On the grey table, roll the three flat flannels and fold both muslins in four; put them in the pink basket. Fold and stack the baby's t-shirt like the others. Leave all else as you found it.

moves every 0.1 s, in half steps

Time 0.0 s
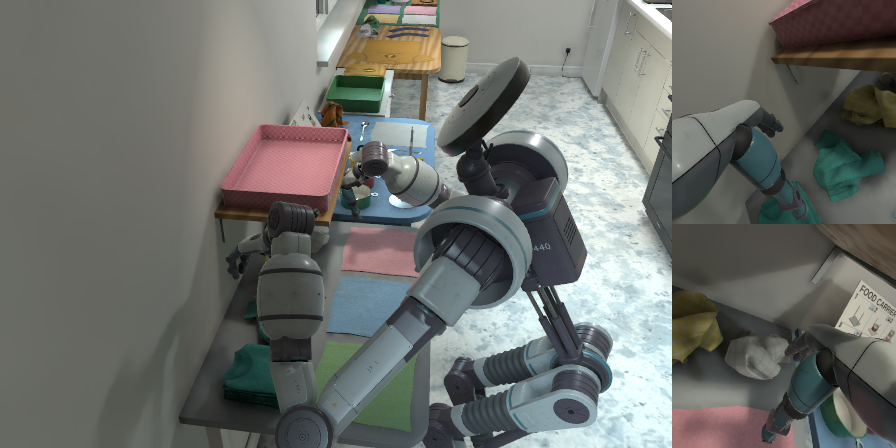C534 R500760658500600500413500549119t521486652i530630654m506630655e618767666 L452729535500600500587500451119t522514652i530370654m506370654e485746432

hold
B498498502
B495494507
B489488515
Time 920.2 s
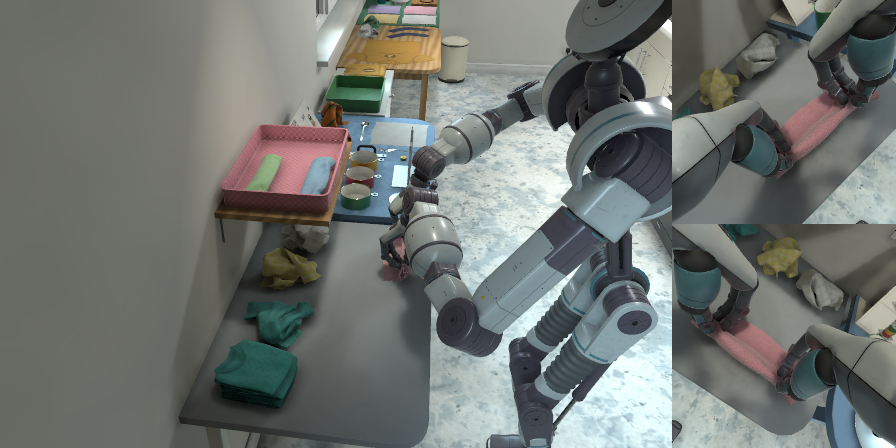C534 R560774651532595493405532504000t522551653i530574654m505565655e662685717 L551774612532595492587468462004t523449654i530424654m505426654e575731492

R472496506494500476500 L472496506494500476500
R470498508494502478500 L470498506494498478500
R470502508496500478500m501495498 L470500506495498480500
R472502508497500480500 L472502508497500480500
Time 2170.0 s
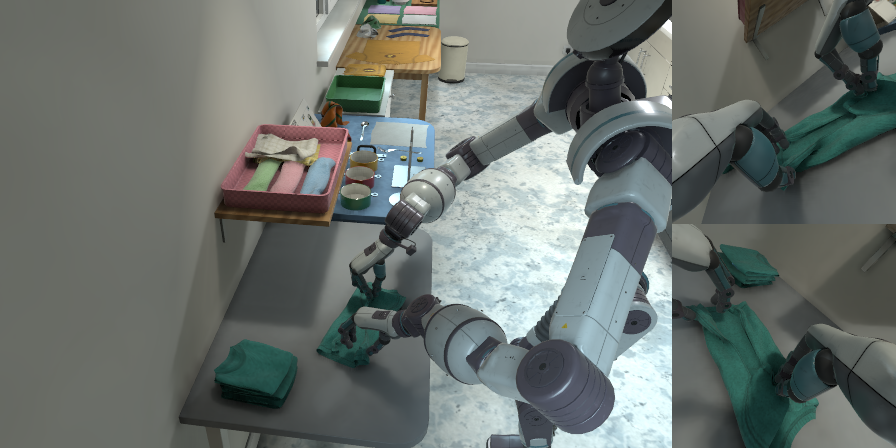C534 R524774572511599497401510491000t520547654i530562655m505560655e607718674 L515775523474596512587529460034t521469653i530415654m506415654e591682407

L498504500495500488500t500498500i500502500m500502500
L494508502490500477500t500496500i500501500m500501500
L492508503486500471500t501487497i500507498m500504499
L496508502486500471500t500498500i500502500m500502500
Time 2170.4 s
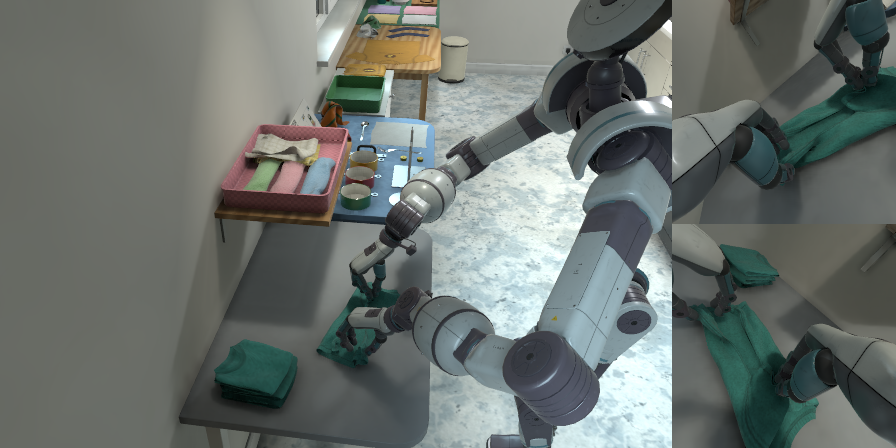C534 R523774572511599497401510491000t520547654i530562655m505560655e607718674 L515777523489599505590512458022t522461652i530419653m506418654e585679410

L498506502488500475500t500499501i500502501m500504501
L500504502491500479500t499501501i500501501m500503500
L500502500493500482500t500497500i500504500m500505500
L500502500493500486500t500496500i500505500m500505500
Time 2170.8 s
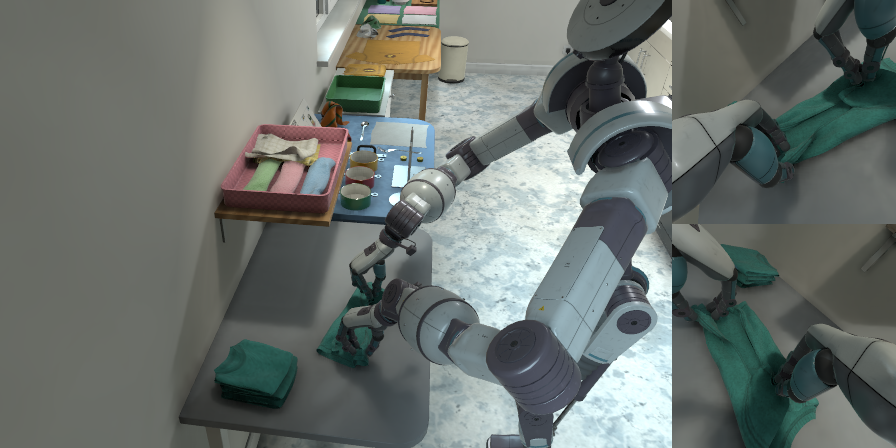C534 R524774572511599497401510491000t520547654i530562655m505560655e607718674 L516778522503600499591497458019t521461653i530422654m506422654e579677413

L500502500495500490500t500496500i500504500m500504500e481488509
L500500500497500492500t500497500i500504500m500505500
L502500498t500496500i500505500m500505500
L504498498t500496500i500505500m500505500
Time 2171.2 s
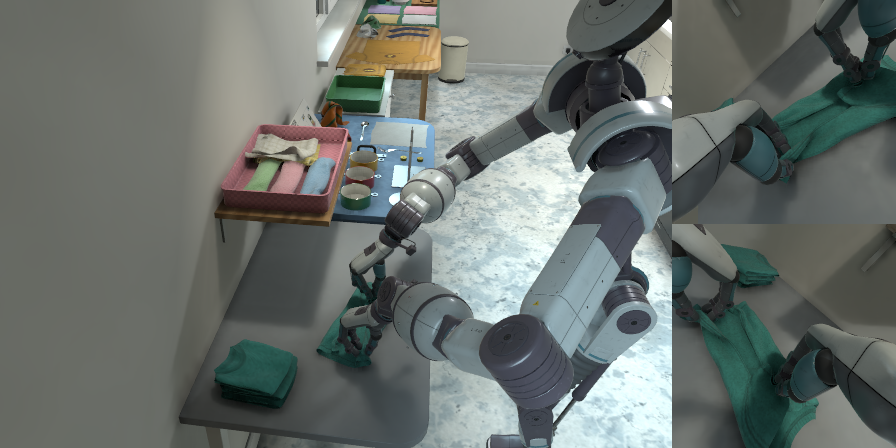C534 R523774572511599497401510491000t520547654i530562655m505560655e607718674 L516778522507600497590492458008t522457653i530427655m506429654e576675414

Lt500496500i500505500m500505500
Lt500496500i500505500m500505500
Lt500496500i500505500m500505500
Lt500496500i500506500m500505500
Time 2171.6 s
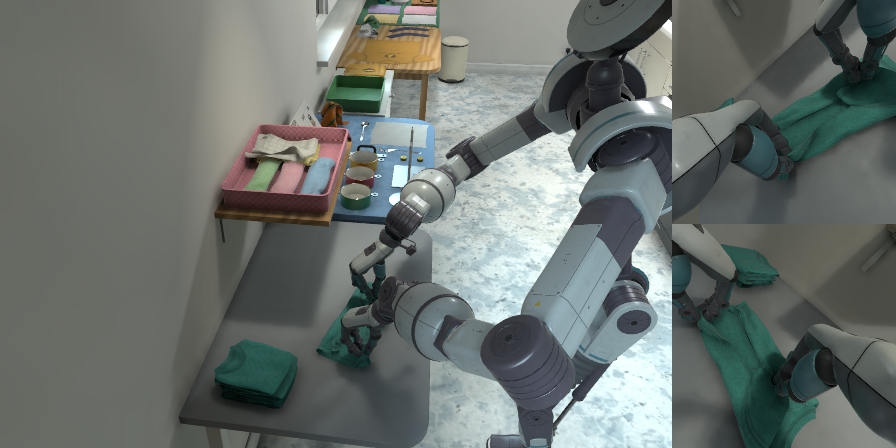C534 R524774572511599497401510491000t520547654i530562655m505560655e607718674 L517778522507600497590492458000t522453654i530432655m506435655e577675414

Lt500495500i500506500m500505500
Lt500494500i500507499m500504500
Lt500495498m500502499
Lt501481494i499514495m500507497
Lt503470488i498522491m501511495
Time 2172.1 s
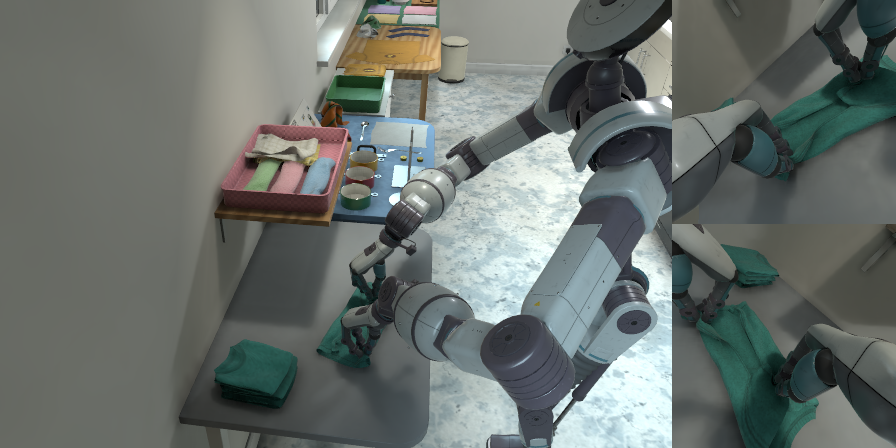C534 R524774572511599497401510491000t520547654i530562655m505560655e607718674 L517778522507600497590492458000t521453654i530435656m506438655e576675414

Lt504463484i498526488m501512493
Lm501511494
Li495523489
hold
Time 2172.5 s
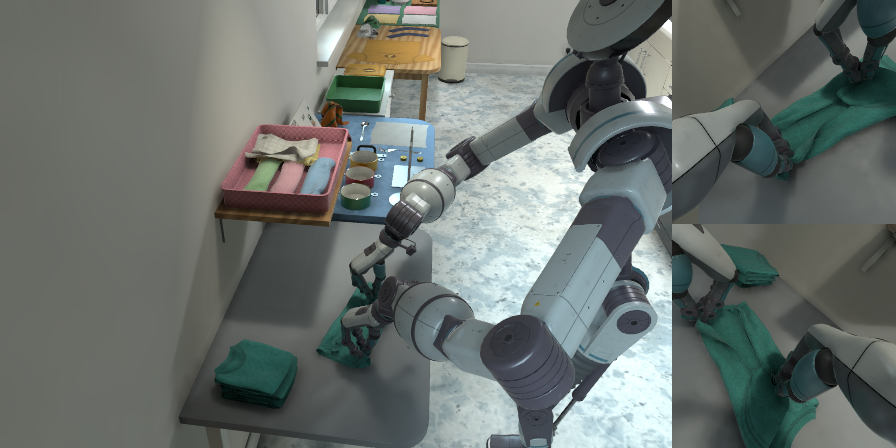C534 R524774572511599497401510491000t520547654i530562655m505560655e607718674 L517778522507600497590492458000t520452654i531437655m503440654e576675414

Lm503509495
hold
L498500500
L492494503498500496500
L488490505495500492500
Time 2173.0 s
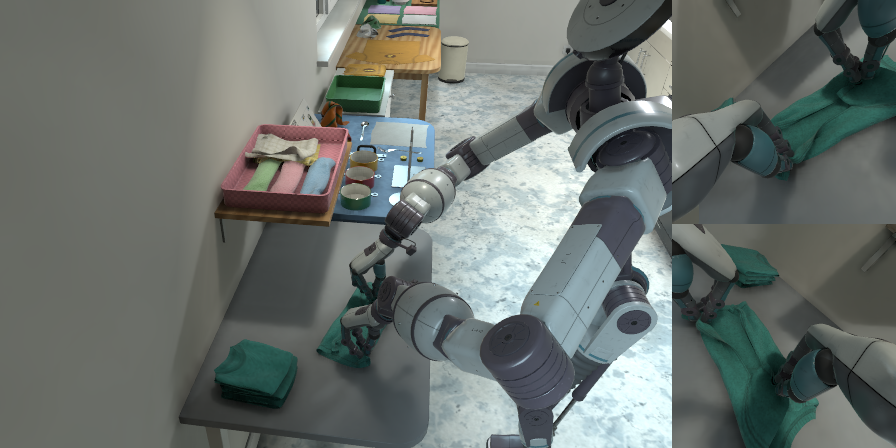C534 R524774572511599497401510491000t520547654i530562655m505560655e607718674 L516778522508600497590491458000t521452654i532437655m504440654e576674414

L483490509495500490500
L483496509495500490500
L479498511495500492500
L479502511495500492500
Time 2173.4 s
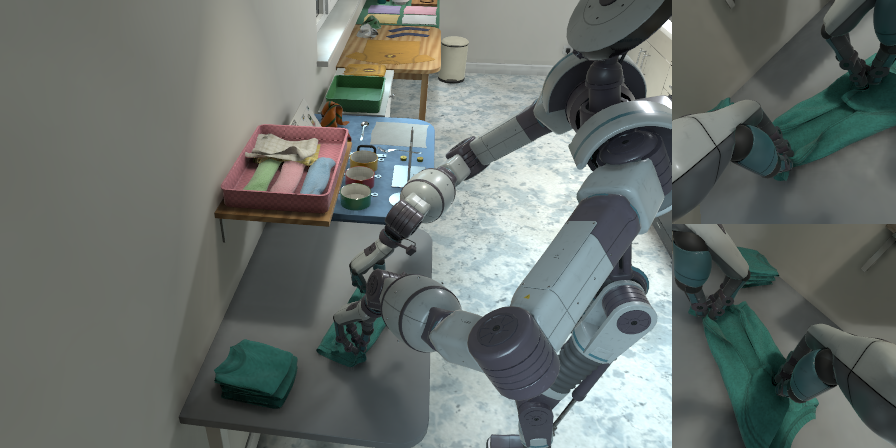C534 R523774572511599497401510491000t520547654i530562655m505560655e607718674 L513776524514599493590485458000t521452654i532437655m504440654e571673418

L479506509495500490500
L482508507495500492500
L490506505498500496500
hold
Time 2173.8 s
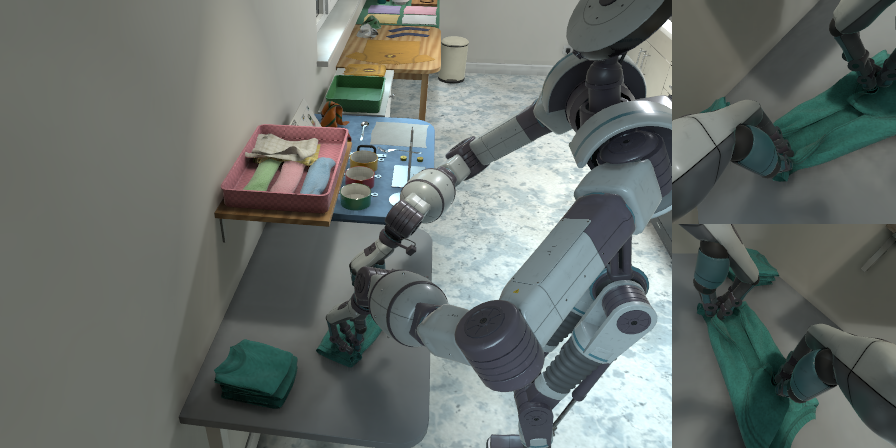C534 R523774572511599497401510491000t520547654i530562655m505560655e607718674 L509778525519598491589479459000t521452654i532437655m504440654e567674422

hold
hold
hold
hold
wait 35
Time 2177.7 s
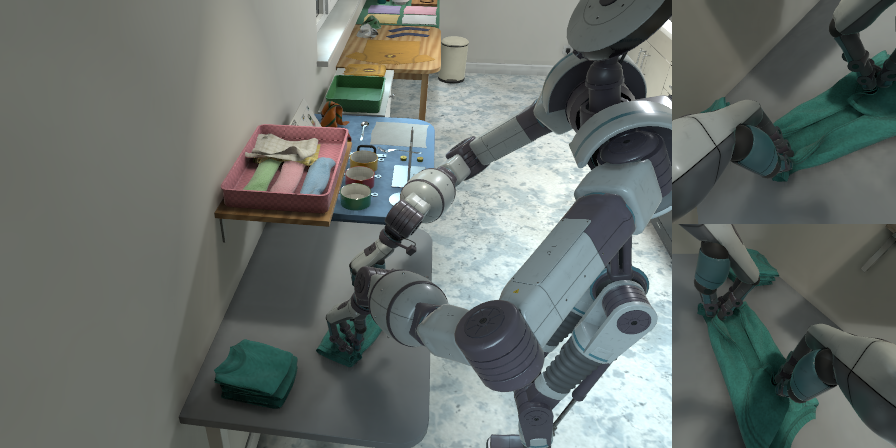C534 R524774572511599497401510491000t520547654i530562655m505560655e607718674 L509777525519598491589479459000t521452654i532437655m504440654e567674422

R498504502500500502500 L496502502502500502500
R496510502500500504500 L490504505504500506500
R494512502500500506500 L490508505505500510500
R494510502499500510500t505535485 L490506503505500514500t505465485
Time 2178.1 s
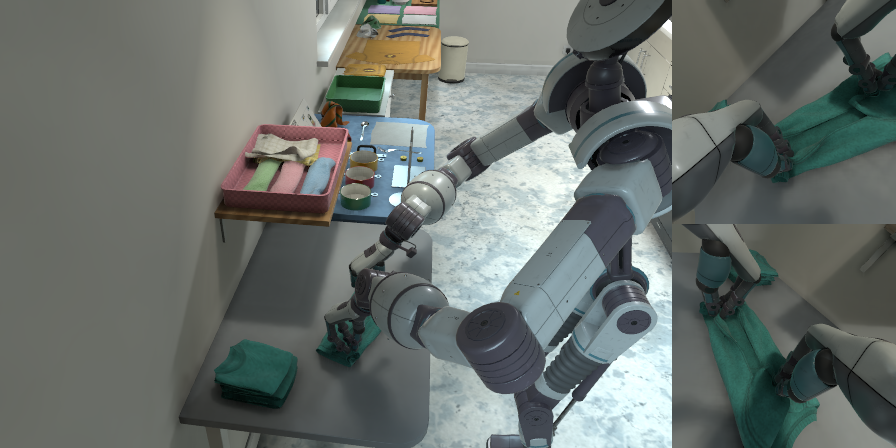C534 R522776572508600497401507491000t520547654i530562655m505560655e608718674 L508779526514599493589484458000t521452654i532437655m504440654e568675422

R494506502499500516500t504526490i499486494m501495496 L492504503507500518500t503474489i497516493m502504496
R496502500498500522500t502516495i500494497m501499498e523506510 L492500503509500521500t502485496i498507497m502500499
R498500500498500522500t501503499i500505500m500507500 L498498502512500523500t501499499i499497499m501494500
R498498500498500522500t501504499i500501499m500503500 L498496500512500523500t502497499i500500499m500498500e531514480
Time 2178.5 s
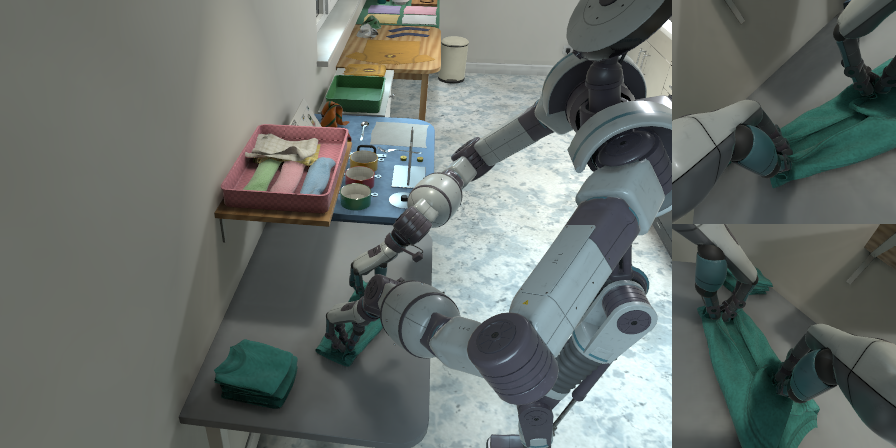C534 R521776573494600496401494491000t520548654i530567655m506565655e612720676 L506778527500600500591500458000t520452654i530433655m506434655e572678419

R498498500497500520500t501500499i500503499m500506500 L500496500512500523500t502501499i500498498m500495499
R498498500499500520500t502501499i500500499m500503500 L500498500510500523500t502500500m500497500
R498498500499500518500t502497500i500504499m501506500 L500500498509500521500t502503500i500496499m500494500
R498496500499500516500t501498500i500503499m500502500 L498498498509500519500m500498501
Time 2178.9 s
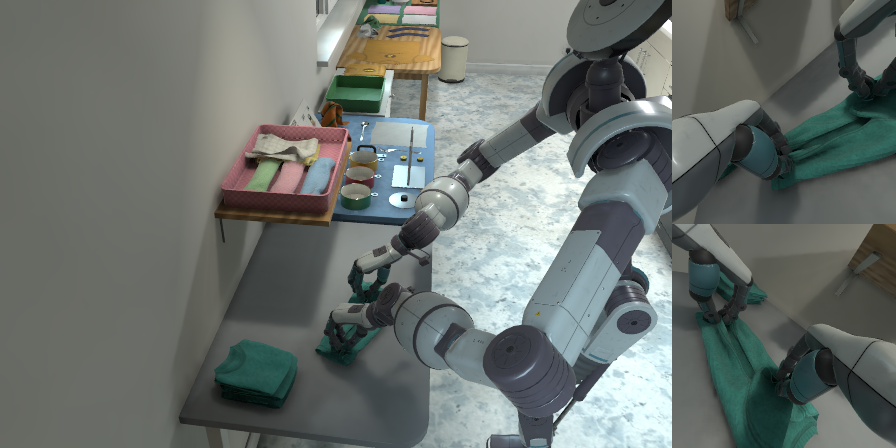C534 R520775573481598495402480491003t522547653i530570654m506571654e617722677 L505778527485599507589517458003t522453653i530430654m506429654e579682415

R498496500499500514500t501494500i500506499m500504500 L498498500507500518500t500506499i500494500m500496500
R496498500499500512500t500497500i500502501m500501500 L498498502507500516500t499503500i500498501m500499500
R494498500499500510500t499495500i500504501m500504500 L496496502507500512500t499505500i500496501m500496500
R494498500499500510500i500501501 L496498502505500510500t499503500
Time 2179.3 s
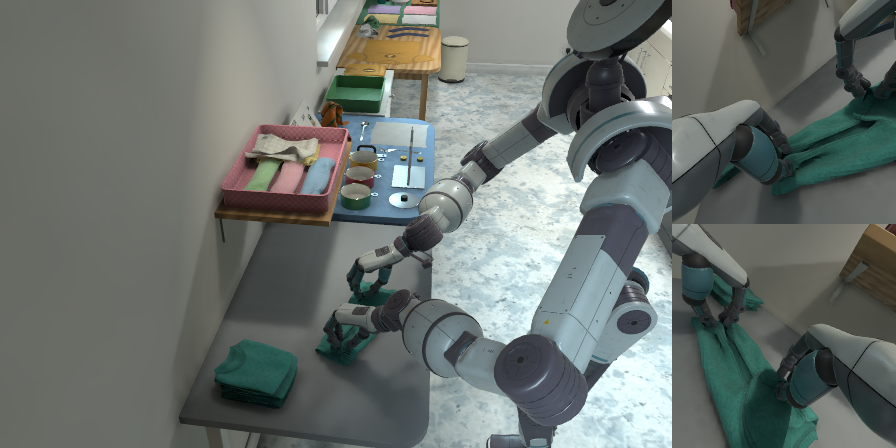C534 R519775573473596494404473492012t522542653i530575654m506574654e620723677 L504777528476596512587527459012t522459653i530425655m506426655e584685414

R494496500499500508500t500494500i500505500m500506500 L494496502503500508500t500505500i500495500m500494500
R494498500498500506500t500492500i500507500m500507500 L496500502502500506500t500507500i500493500m500492500
Rt500490500i500510500m500510500 L494498502t500510500i500491500m500490500
Rt500490500i500510500m500510500 Lt500511500i500490500m500490500
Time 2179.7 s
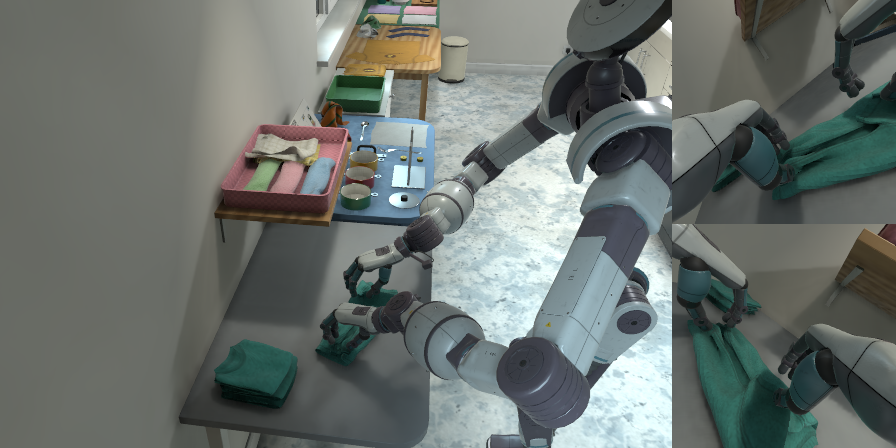C534 R518774573470595493405469492031t521532653i530584655m506584654e622724677 L503776529473595513586530460031t521468653i530416655m506416655e585687414

Rt500493500i500507500m500507500
hold
hold
hold
R498494500502500498500t500498500i500502500m500502500 L492498503t500502500i500498500m500498500
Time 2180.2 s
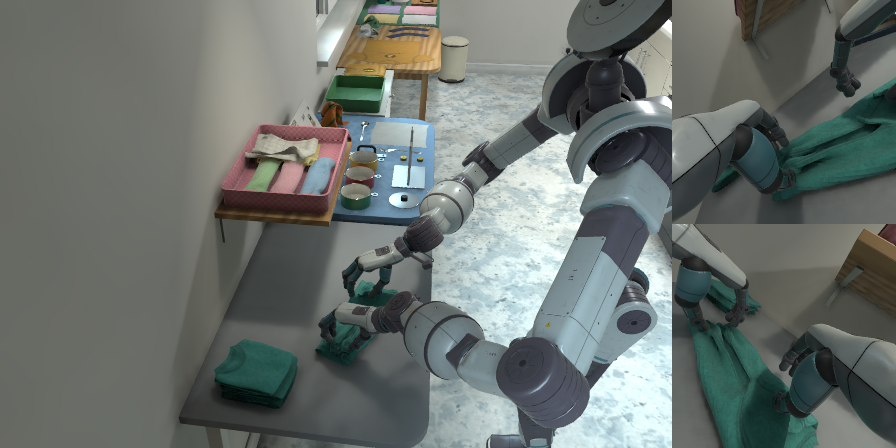C534 R518774573469595493405469492041t521527653i530589655m506589654e622724677 L503776529472595513586530460042t521473653i530411655m506411655e585687414

R494490500502500496500i500501500m500501500 L484496507t500501500i500499500
R492484501500500496500t500496500i500504500m500504500 L479494509t500504500i500496500m500496500e483496511
R492482499500500494500 L479494511e481494511
R494480498499500492500 L479492509500500498500
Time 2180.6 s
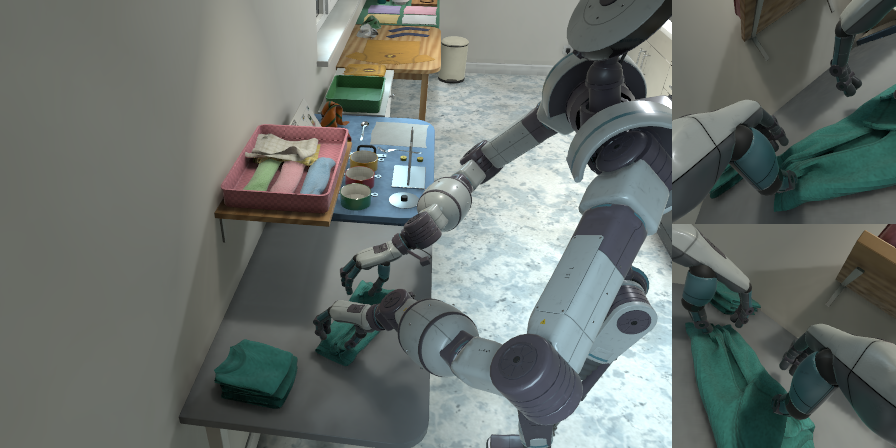C534 R517771573472596494404472492048t521524653i530593655m506593655e619723677 L499775530472595513586531460049t521476653i530407655m506407655e582687416

R498480498501500492500e474484504 L483494509498500496500
R500480498501494490500e475478510 L480492507498500494500
R502476496501488490500e475474514 L481490509495502492500
R504476494501482490500e475470518 L483486511493510488500
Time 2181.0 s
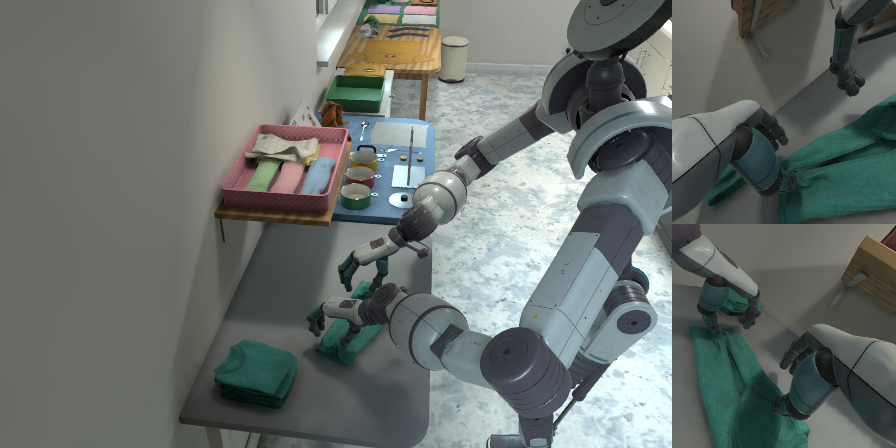C534 R517767572479597494403478488050t521523653i530593655m506593655e614719679 L495774532476596511587527459050t521477653i530407655m506407655e578685418

R507478489501478490500e473466522 L491482511491518485500
R507478487501474490500 L494470500491526483500
R511482487501470490500 L497462490491532481500
R513486485503470490500 L499460480491536483500
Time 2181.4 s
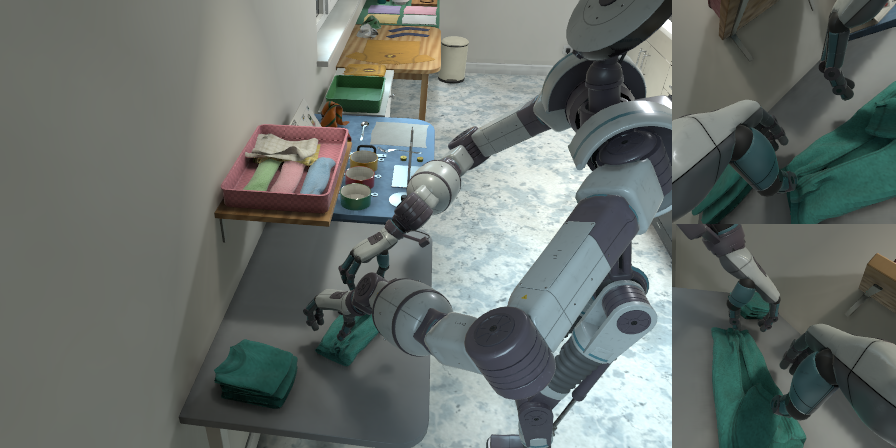C534 R519763570486599493406485471050t521523653i530593655m506593655e609712683 L495769532488599508581514443050t521477653i530407655m506407655e570672419

R513486485503472490500 L498464476491534487500
R507492491501482492500 L499476480493520492500
L499490490498508496500
L502500498
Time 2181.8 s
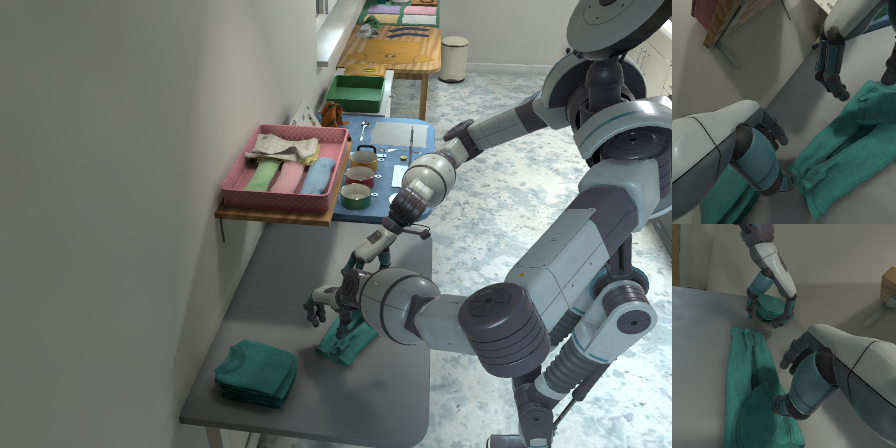C534 R521762568492599493410490458050t521523653i530593655m506593655e605707684 L495764529495600505572507431050t521477653i530407655m506407655e566661418

R500498500498500500500 L500500500500500498500
L498498500
hold
hold
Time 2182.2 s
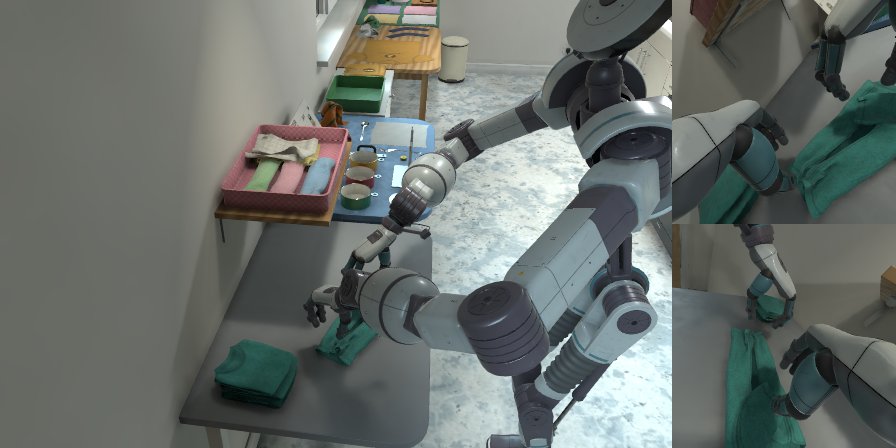C534 R521762568492599492410489458050t521523653i530593655m506593655e605707685 L495764529495600504572506431050t521477653i530407655m506407655e566660418

hold
R512500493498504502500 L502500494502514500500t500502500i500498500m500498500e492474501
R523498486498506506500 L503500488502528502500
R529498484496508506500 L501498484504532502500m500498500
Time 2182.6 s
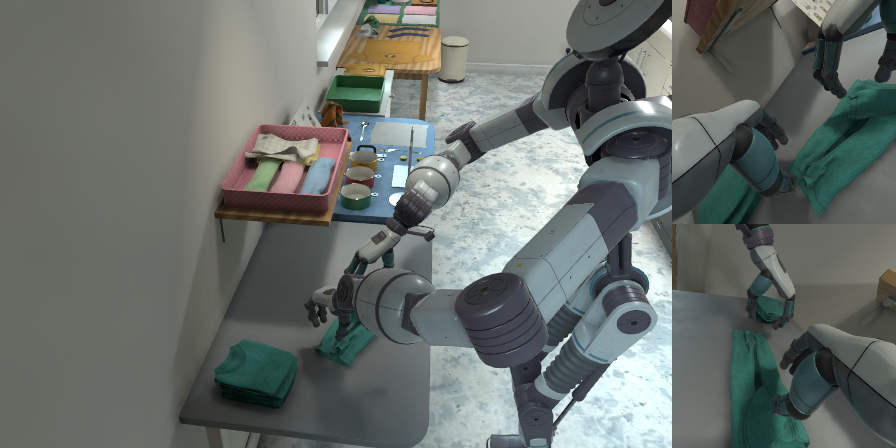C534 R523761566489599491409487461050t521523653i530593655m506593655e607709684 L495764527495600506563508423053t521479653i530405655m506405655e564656418

R527498486496508506500 L503500486504532500500
R523500490498506506500 L499498488502526500500e466430526
R517500491498504504500 L497498492502520500500e473450522
R514500493498504504500 L499502492502516500500e487476513
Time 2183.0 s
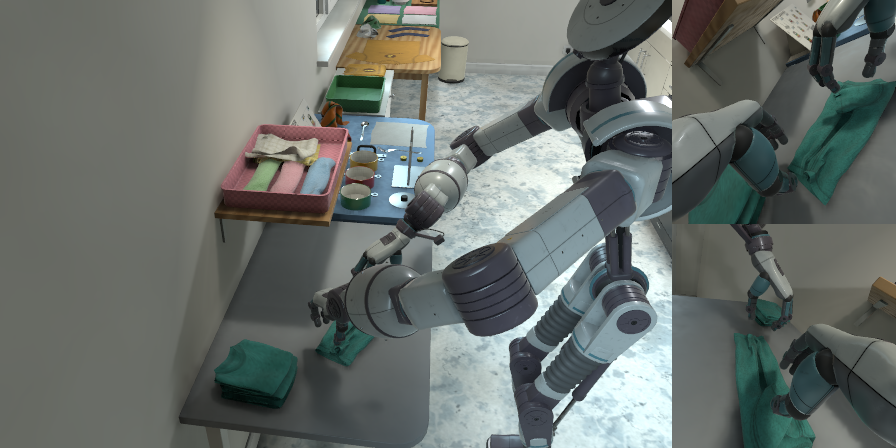C534 R527761564486598490408483465050t521523653i530593655m506593655e611713683 L495764525496599509549510413054t521479653i530405655m506404655e559644422

R515502491498504502500 L497502492500516500500e504510496
R513496491498504504500 L497496492500516500500e525542478
R521500489498506504500 L503500486502524500500e538568469
R525498484498508506500 L501498484504530502500
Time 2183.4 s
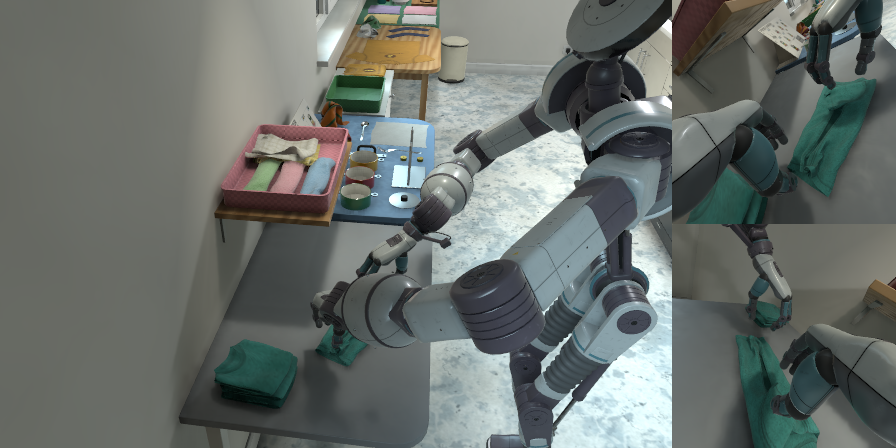C534 R531761562482598489407480469050t521523653i530593655m506593655e614716682 L495764523496599510536511407054t521479653i530405655m506404655e562650419

R529500482496508506500e521522489 L501500484504534502500
R529502482497508508500e523522488 L501504486504536500500t500502500i500499500m500499500
R527508482499508508500 L499508490504536500500i500498500
R527510480499506510500 L500514496506534500500m500499500
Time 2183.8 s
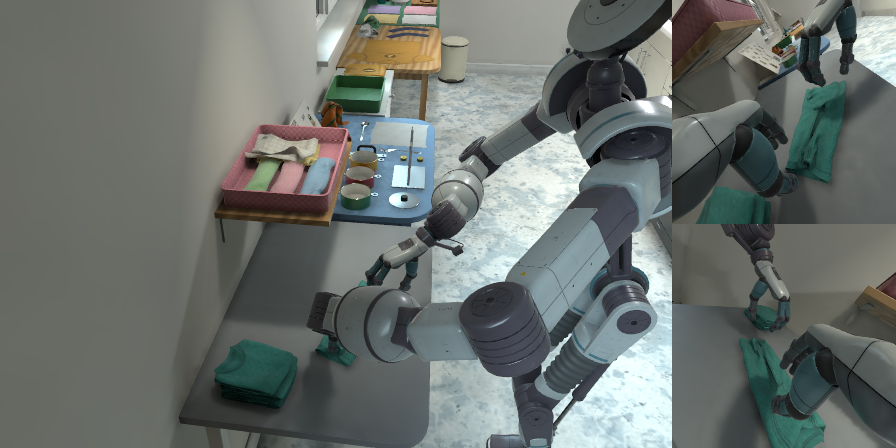C534 R536761558477597488407474475050t521523653i530593655m506593655e619721679 L495764521499599514512514402057t521481653i530403655m506403655e566660418

R525514478499506510500 L502518500506534500500
R525516478499506510500 L500518500504534500500
R524516476497506510500 L500518502504532500500
R525516478497506510500 L500520502502532498500e476522534
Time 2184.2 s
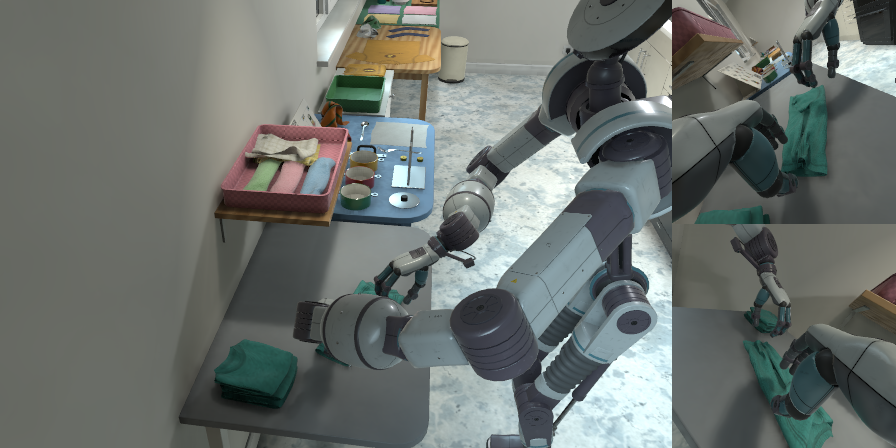C534 R541764554469594487408467479050t521523653i530593655m506593655e625727675 L495768521502598518489518402057t521481653i530403655m506403655e564668422

R523516478499506510500 L500520502502532498500e473518538
R522516476499506510500 L500518502502534498500e473518540
R522518476499506510500 L502520502504534498500e475520540
R525516478499504508500 L502520502504532500500
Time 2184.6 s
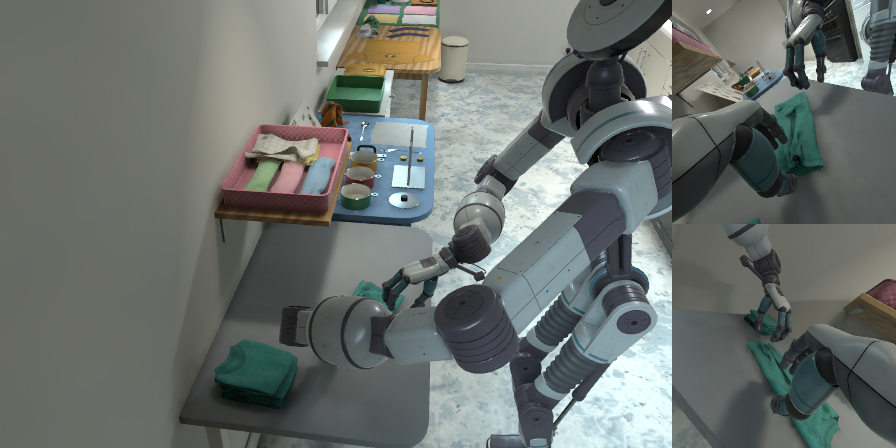C534 R545767549463592488409461483050t521523653i530593655m506593655e631733670 L496772521508598519466521408057t521481653i530403655m506403655e559672430

R515508485498502506500 L500512502502520500500
hold
hold
hold
hold
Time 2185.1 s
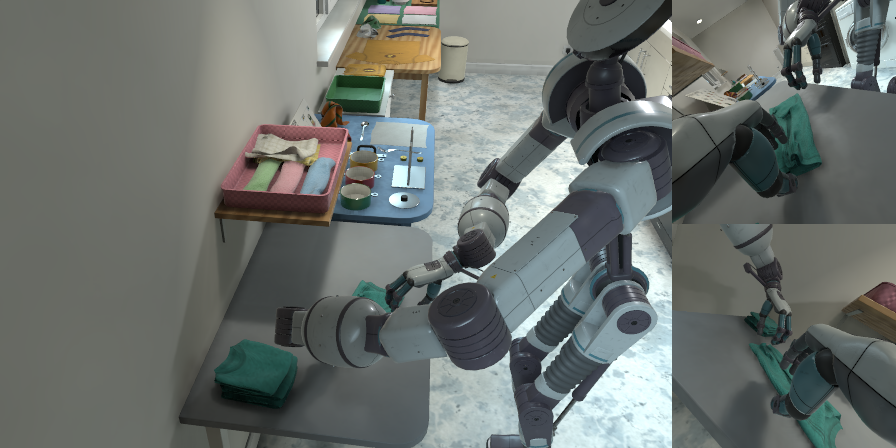C534 R547768548461591488410459484050t521523653i530593655m506593655e634735668 L496773522509598519460521411057t521481653i530403655m506403655e557674433

hold
L502514502496500500500t500499500i500501500m500501500
L506528506494500502500t500498500i500502500m500502500
L509534507t501497500
L505530508t501493499i500504499m500502499
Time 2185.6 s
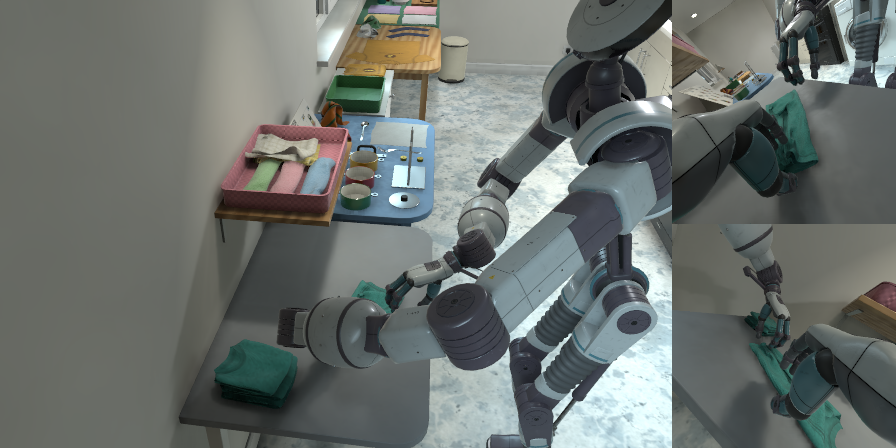C534 R547768548461591488410459484050t521523653i530593655m506593655e634735668 L497777522508598517460518410054t521479653i530404655m506405655e557675435

L502524506t500499500i500501500m500501500
L502518504t500495500i500504500m500503500
L502510504502500500500t500501500i500500501m500501500
L502504504504500498500t500498500i500503500m500504500e498502506
